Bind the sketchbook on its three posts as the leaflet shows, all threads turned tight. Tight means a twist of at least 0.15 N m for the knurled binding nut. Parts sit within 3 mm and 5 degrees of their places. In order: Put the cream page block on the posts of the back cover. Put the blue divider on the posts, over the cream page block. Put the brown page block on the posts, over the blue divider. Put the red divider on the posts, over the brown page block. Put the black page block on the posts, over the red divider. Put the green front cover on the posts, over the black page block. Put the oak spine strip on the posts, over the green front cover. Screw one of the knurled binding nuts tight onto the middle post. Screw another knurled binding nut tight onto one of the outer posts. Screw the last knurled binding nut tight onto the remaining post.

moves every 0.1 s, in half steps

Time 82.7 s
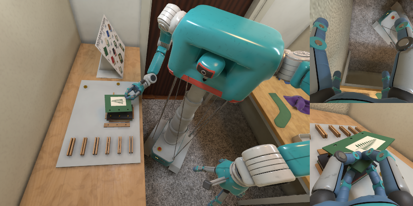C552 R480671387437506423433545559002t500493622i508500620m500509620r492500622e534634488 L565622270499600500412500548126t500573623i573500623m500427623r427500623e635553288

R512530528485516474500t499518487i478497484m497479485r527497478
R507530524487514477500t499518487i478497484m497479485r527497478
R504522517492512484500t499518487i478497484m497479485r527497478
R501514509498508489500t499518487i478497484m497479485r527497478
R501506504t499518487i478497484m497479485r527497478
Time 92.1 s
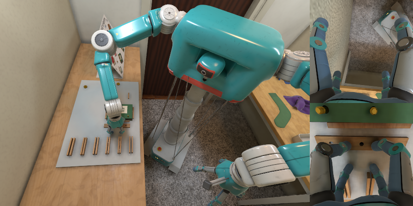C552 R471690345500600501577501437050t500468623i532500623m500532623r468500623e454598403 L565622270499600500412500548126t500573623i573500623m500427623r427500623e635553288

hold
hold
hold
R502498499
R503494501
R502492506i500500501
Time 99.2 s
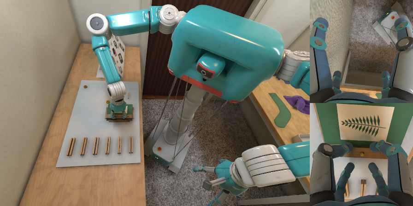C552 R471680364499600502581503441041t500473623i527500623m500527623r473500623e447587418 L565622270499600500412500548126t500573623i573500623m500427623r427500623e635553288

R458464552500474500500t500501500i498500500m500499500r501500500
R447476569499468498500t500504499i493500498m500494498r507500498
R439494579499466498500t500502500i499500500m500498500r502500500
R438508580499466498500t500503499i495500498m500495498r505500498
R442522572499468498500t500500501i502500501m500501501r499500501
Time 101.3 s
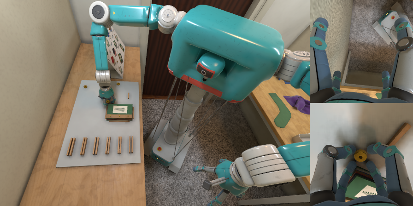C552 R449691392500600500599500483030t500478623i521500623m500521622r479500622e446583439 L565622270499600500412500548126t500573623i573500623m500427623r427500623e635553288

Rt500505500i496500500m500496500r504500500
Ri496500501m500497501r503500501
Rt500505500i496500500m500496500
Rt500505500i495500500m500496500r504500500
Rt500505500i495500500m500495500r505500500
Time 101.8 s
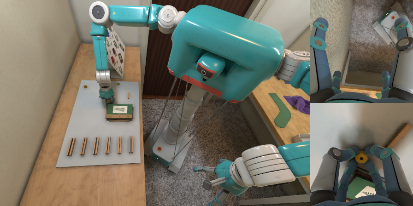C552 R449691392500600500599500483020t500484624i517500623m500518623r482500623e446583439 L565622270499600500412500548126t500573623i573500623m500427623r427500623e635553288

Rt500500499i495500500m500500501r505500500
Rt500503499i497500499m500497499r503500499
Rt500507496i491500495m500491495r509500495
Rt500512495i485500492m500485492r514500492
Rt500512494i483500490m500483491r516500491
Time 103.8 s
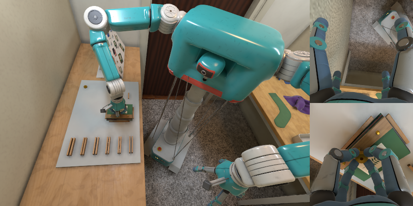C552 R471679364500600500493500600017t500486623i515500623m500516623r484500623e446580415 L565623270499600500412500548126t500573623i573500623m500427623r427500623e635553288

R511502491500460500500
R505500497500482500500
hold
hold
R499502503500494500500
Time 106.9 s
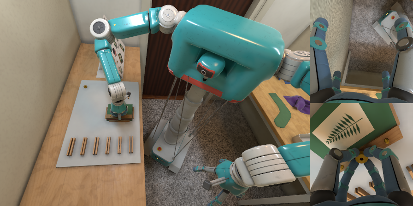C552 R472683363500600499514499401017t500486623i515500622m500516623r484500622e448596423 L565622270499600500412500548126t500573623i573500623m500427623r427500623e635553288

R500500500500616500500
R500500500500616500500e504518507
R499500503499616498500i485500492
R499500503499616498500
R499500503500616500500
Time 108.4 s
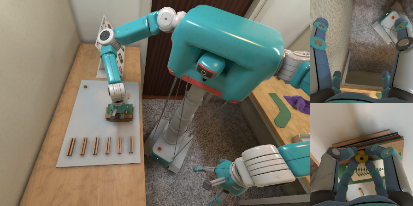C552 R472683363500600500442501581024t500482623i519500623m500519623r482500622e453610430 L565622270499600500412500548126t500573623i573500623m500427623r427500623e635553288

R501496502500496500500
R500494500500474500500t500498500r499500500
R500492500501446502500i501500500
R500492500501416502500
R500494500500394500500t500499500m500501501r499500501
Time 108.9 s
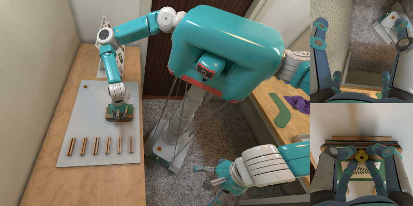C552 R472683363500600500416500554028t500479623i521500623m500520623r480500622e452607429 L565622270499600500412500548126t500573623i573500623m500427623r427500623e635553288

R499498503500384500500e488472489
R499498503500382500500m500501500
R500496500500380500500
R500496500500380500500
R501496502500382500500
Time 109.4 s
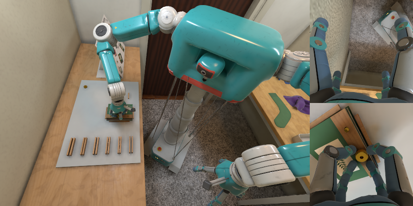C552 R472683363500600500414500450029t500479623i521500623m500521623r479500623e450601426 L565622270499600500412500548126t500573623i573500623m500427623r427500623e635553288

R501498502501382502500
R500498500501380502500e494476484
R501498502500380500500
R501496502500382500500
R501498502501382502500
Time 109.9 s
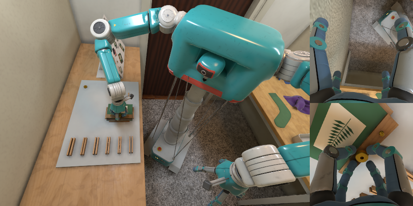C552 R472683363500600499506499400029t500479623i521500623m500522623r479500623e448596423 L565622270499600500412500548126t500573623i573500623m500427623r427500623e635553288

R500496500501380502500
R501496502501380502500
R501496502501382502500
R501498502503382501500e498480482
R501498502502380499500
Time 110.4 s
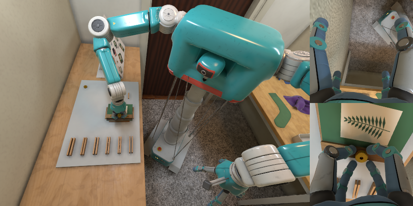C552 R472683363500600500587500451029t500479623i521500623m500522623r479500623e447591420 L565622270499600500412500548126t500573623i573500623m500427623r427500623e635553288

R502496499500380500500
R501496502500382500500
R501498502501380502500
R501498502501380502500
R500496500500382500500
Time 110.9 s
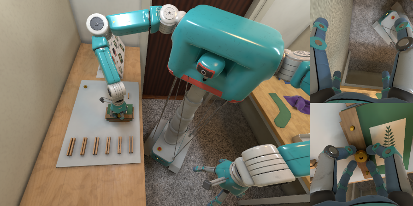C552 R472683363500600500576500565029t500479623i521500623m500522623r479500623e447587416 L565622270499600500412500548126t500573623i573500623m500427623r427500623e635553288

R501498502500382500500e500482486
R501498502501380502500
R503496501501380502500
R501496502500390500500t500505500i496500500m500496500r505500500
R501500502500430500500i495500500r506500500
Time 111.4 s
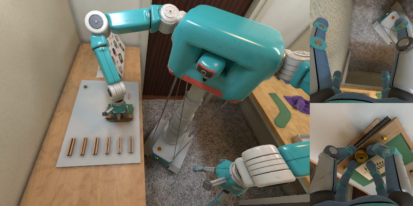C552 R472683363500600500478500597028t500479623i520500623m500521623r480500623e447583413 L565622270499600500412500548126t500573623i573500623m500427623r427500623e635553288

R501502502500474500500t500505500i495500500m500495500
Rt500505500i495500500m500495500r506500500
Rt500500499i499500500m500495500r501500499
Rt500502499i497500499m500499499r503500498
Rt500506497i491500496m500493496r509500495
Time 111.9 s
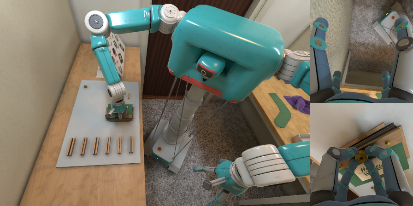C552 R472683363500600500467500594020t500483623i517500624m500517623r484500623e447583413 L565622270499600500412500548126t500573623i573500623m500427623r427500623e635553288

Rt500511495i485500492m500487493r515500492
Rt500513494i482500491m500484492r518500491
R499498503500526500500t500512494i483500491
R499498503500570500500
R499496503500602500500
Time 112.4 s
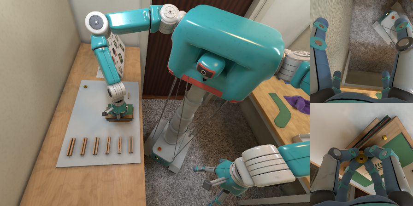C552 R472683363500600500500500600017t500485623i515500623m500515622r485500623e447584413 L565622270499600500412500548126t500573623i573500623m500427623r427500623e635553288

R499498503500614500500e499512510
R501498502497616499500
R501498502497616499500
R501498502499616498500
R501498502500616500500
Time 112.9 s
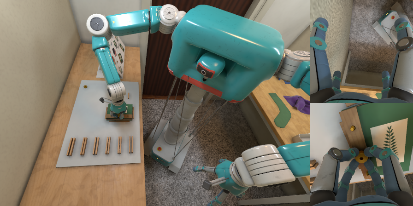C552 R472683363500600499588500547017t500485623i515500623m500516622r485500623e447588417 L565622270499600500412500548126t500573623i573500623m500427623r427500623e635553288

R501498502500616500500e502514506
R501498502499614498500
R501498502499614498500
R501498502500616500500
R501498502500616500500
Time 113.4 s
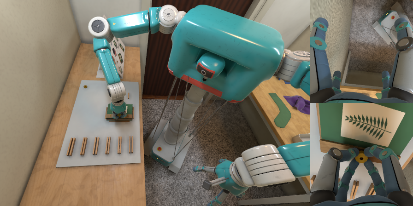C552 R472683363500600500584500445017t500485623i515500623m500516622r485500623e448592420 L565622270499600500412500548126t500573623i573500623m500427623r427500623e635553288

R501498502499616498500e502514511
R501498502497616499500
R501498502500616500500
R501498502500614500500
R501498502499614498500
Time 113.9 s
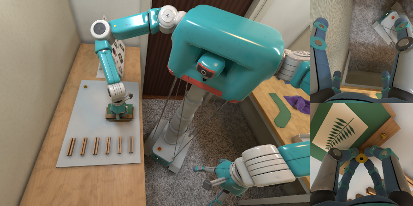C552 R472683363500600500492500400017t500485623i515500623m500516622r485500623e449597423 L565622270499600500412500548126t500573623i573500623m500427623r427500623e635553288

R501498502497616499500e502514511
R501498502498616501500
R501498502500616500500
R501498502499616498500
R501498502499616498500
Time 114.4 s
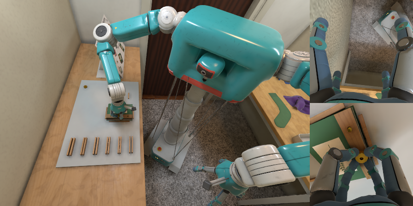C552 R472683363500600500408500460017t500485623i515500623m500516622r485500623e450602426 L565622270499600500412500548126t500573623i573500623m500427623r427500623e635553288

R501498502500614500500
R501498502500614500500e508518509
R499498503498616501500
R499498503498616501500t500506497i491500496m500492496r509500496
R501498502500616500500t500501500i499500500m500500501r501500500e509524511
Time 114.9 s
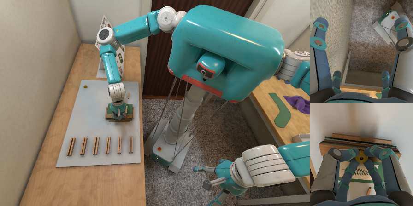C552 R472683363500600500421500561018t500485623i516500623m500516623r485500623e452608429 L565622270499600500412500548126t500573623i573500623m500427623r427500623e635553288

R501498502500590500500t500498500i501500500m500502500r499500500
R501498502500544500500t500497500i503500500m500503500r497500500
Rt500496499i504500499m500504499r496500499
hold
R501498502t500498500m500502500r497500500
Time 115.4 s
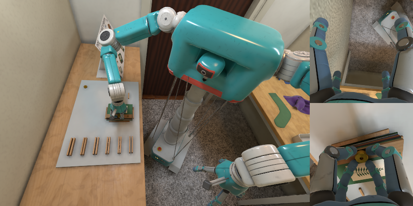C552 R472683363500600500443500582027t500480623i520500623m500520622r481500623e453610430 L565622270499600500412500548126t500573623i573500623m500427623r427500623e635553288

hold
R501498502500496500500t500499501m500501501
R501494502500474500500r499500500
R500492500500446500500
R500494500500416500500i501500501
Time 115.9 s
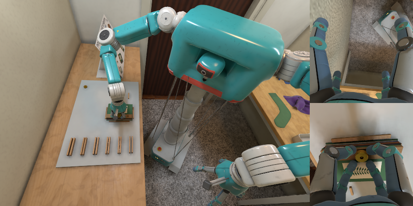C552 R472683363500600500428500569029t500479623i521500623m500521623r479500623e453609430 L565622270499600500412500548126t500573623i573500623m500427623r427500623e635553288

R501496502500394500500
R499496503500384500500e488472489
R498496501500382500500
R500496500500380500500
R501498502500380500500
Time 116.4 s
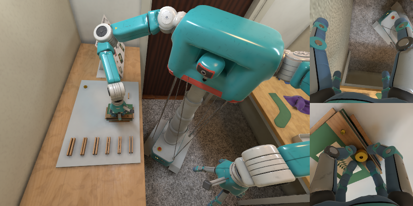C552 R472683363500600500408500461029t500479624i522500624m500521623r479500623e450603427 L565622270499600500412500548126t500573623i573500623m500427623r427500623e635553288

R501498502500380500500e493476486
R503496501501380502500
R500496500501382502500
R501498502500382500500
R501498502500382500500
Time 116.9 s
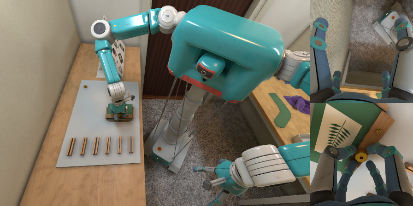C552 R472683363500600500494500400029t500479624i522500624m500521623r479500623e448597424 L565622270499600500412500548126t500573623i573500623m500427623r427500623e635553288

R501496502501380502500
R501496502501380502500
R501498502500380500500e496476483
R500498500500380500500
R500496500501382502500
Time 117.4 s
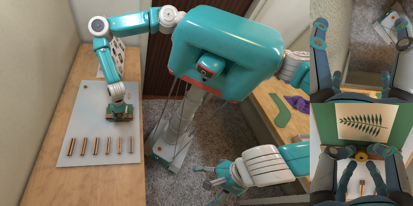C552 R472683363500600499587500451029t500479624i522500624m500521623r479500623e447592420 L565622270499600500412500548126t500573623i573500623m500427623r427500623e635553288

R501496502501382502500
R501498502501380502500
R501498502501380502500
R501498502501382502500
R501496502500382500500
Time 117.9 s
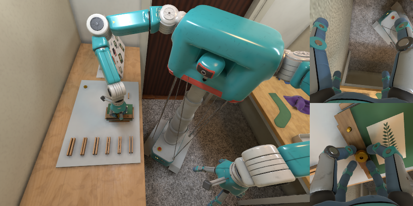C552 R472683363500600500589501546029t500479624i522500624m500521623r479500623e447588417 L565622270499600500412500548126t500573623i573500623m500427623r427500623e635553288

R501496502502380499500
R501498502501380502500
R500498500501380502500e501482483
R501496502501380502500
R500496500500390500500
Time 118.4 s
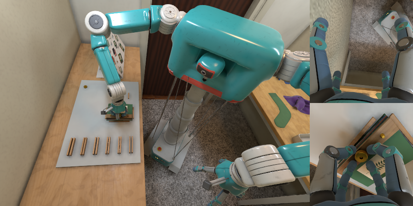C552 R472683363500600500498500600029t500479624i522500624m500521623r479500623e447583414 L565622270499600500412500548126t500573623i573500623m500427623r427500623e635553288

R501504502500430500500
R501508502
R501506502500496500500
hold
hold
R501498502t500505500i496500500m500495500r503500501
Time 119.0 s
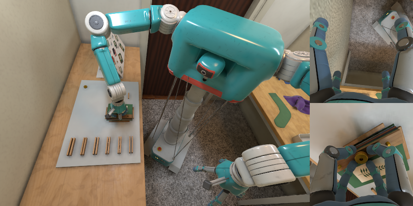C552 R472684363500600500467500594029t500479624i521500623m500521623r479500623e447583413 L565622270499600500412500548126t500573623i573500623m500427623r427500623e635553288

R501494502t500506500i495500500r504500501
R501494502500502500500t500506500m500494500
Rt500506500i494500500m500494500r506500500
R501496502500504500500t500501499i495500500m500499499r506500499
R501496502500512500500t500503499i498500500m500497499r503500499
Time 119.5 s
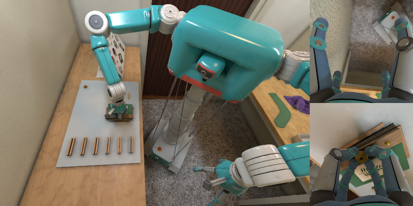C552 R472683363500600500469500595021t500484624i517500624m500518624r483500624e447583413 L565622270499600500412500548126t500573623i573500623m500427623r427500623e635553288

R501498502500548500500t500507496i492500496m500490495r508500496
R501498502499586498500t500512494i486500492m500484492r514500492
R499498503499608498500t500514493i482500490m500480490r517500490
R501498502500614500500m500482490e499510510
R501496502500616500500t500512494i484500491r516500492
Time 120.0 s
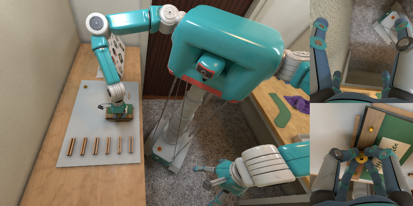C552 R472683363500600500552500585017t500486623i515500623m500516623r485500623e447586415 L565622270499600500412500548126t500573623i573500623m500427623r427500623e635553288

R501496502498616501500m500482491
R501496502498616501500
R501496502499616498500
R501496502499614498500
R501496502500614500500e501512509
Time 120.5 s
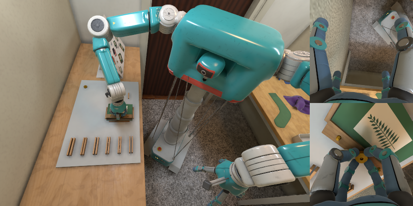C552 R472684363500600500600500495017t500486623i515500623m500516623r484500623e447590419 L565622270499600500412500548126t500573623i573500623m500427623r427500623e635553288

R501496502500616500500
R501498502497616499500
R501498502497616499500
R501496502500616500500
R501496502500616500500e502512506
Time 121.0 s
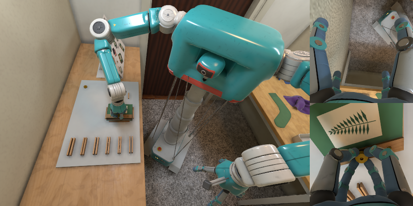C552 R472684363500600500543500410017t500486623i515500623m500516623r485500623e448595422 L565622270499600500412500548126t500573623i573500623m500427623r427500623e635553288

R501498502499616498500
R501496502499614498500
R501496502500614500500
R501498502500616500500
R501498502498616501500
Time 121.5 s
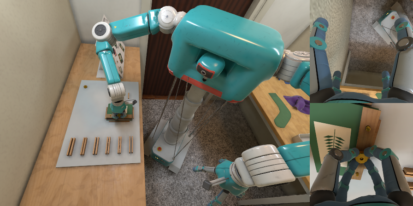C552 R472684363500600500441500419017t500486623i515500623m500516623r485500623e449600425 L565622270499600500412500548126t500573623i573500623m500427623r427500623e635553288

R501496502498616501500e505516511
R501498502499616498500
R501498502499616498500
R501498502500616500500
R501498502500614500500e507518510
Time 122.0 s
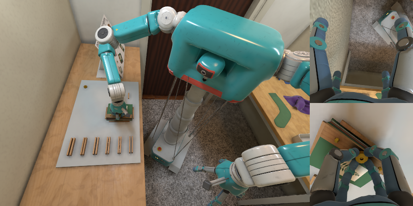C552 R472684363500600500400500503017t500486623i515500623m500516623r485500623e451605428 L565622270499600500412500548126t500573623i573500623m500427623r427500623e635553288

R499498503498614501500t500509496i488500494m500486494r512500494
R501498504500616500500t500503499i496500498m500495498r504500498
R502498503499608498500t500499500i501500500m500501500r499500500
R501498502500568500500t500498500i502500500m500502500r498500500
R501498502500526500500t500497500i503500500m500503500r497500500
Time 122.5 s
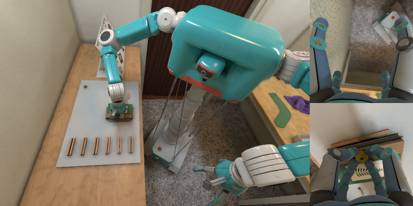C552 R472683363500600500443500582021t500483624i518500623m500518624r483500623e454611431 L565622270499600500412500548126t500573623i573500623m500427623r427500623e635553288

R501498502t500496500i503500500m500504500r496500500
Rt500495500i504500500m500505500r496500500
Ri504500500m500503500
Rt500499500i504500500
R500498500500494500500i502500500
